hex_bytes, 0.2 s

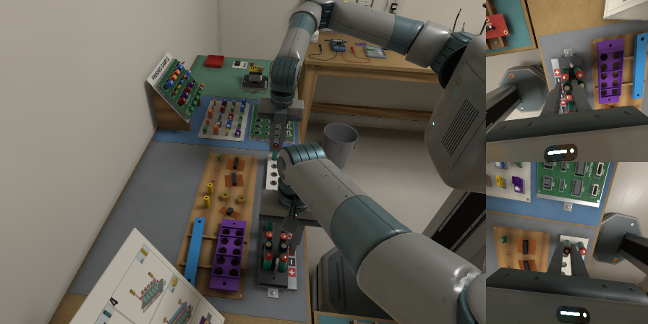R 124 607 756, 0 100 0, 99 0 -11, 17. L 111 603 383, 0 100 0, -99 0 11, 28. Base. Camera 669, 2 67 75, 100 -3 0

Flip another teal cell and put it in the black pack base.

7F680463C800800800EF87EB7FB6558107D47FEC86800800800
